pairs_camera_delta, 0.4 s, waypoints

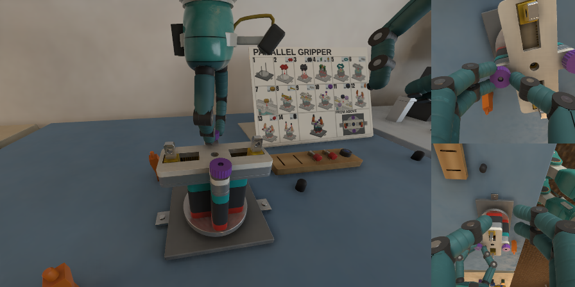R 209 -70 171, -31 84 44, 24 51 -82, 24, tips 0 -21 145, 12 20 147, -12 20 147. L -7 -20 239, 1 86 51, -14 51 -85, 14, tips 0 15 144, 12 -15 146, -12 -15 146. Base. Head -9 30. Camera 249, 0 -86 -51

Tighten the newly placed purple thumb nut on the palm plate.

R: position x=+0 y=+0 z=+0 grip=+1 thumb thumb_x=+0 thumb_y=+0 thumb_z=+0 index index_x=+0 index_y=+0 index_z=+0 middle middle_x=+0 middle_y=-1 middle_z=+0 | L: position x=-1 y=-1 z=-1 rotation rx=+0.0 ry=+13.6 rz=+8.1 grip=-14 thumb thumb_x=+0 thumb_y=-24 thumb_z=-13 index index_x=+0 index_y=+20 index_z=-9 middle middle_x=+0 middle_y=+19 middle_z=-8 | base forward=+0 left=+0 turn_left=+0.0 | head pan=+0.1 tilt=+0.0
